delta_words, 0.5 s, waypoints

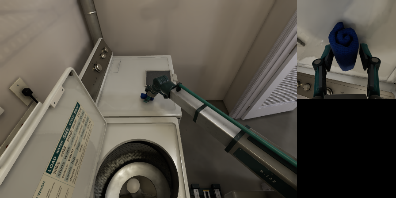R -30 727 689, -38 86 33, -26 24 -93, 50. Base. Camera 1669, -2 74 68, 100 2 0

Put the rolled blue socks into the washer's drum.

R left 4 up 41 near 14 tipaway 0 close 7 B500500500
